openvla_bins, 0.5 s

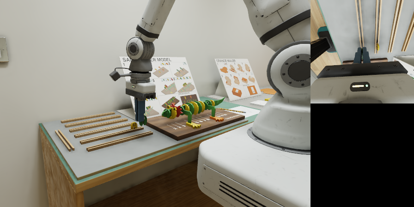R -53 47 691, -3 97 24, -61 -21 77, 4. Base. Camera 293, 2 -97 -24

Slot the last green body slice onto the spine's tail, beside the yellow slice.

164 73 144 127 171 138 0 128 128 128
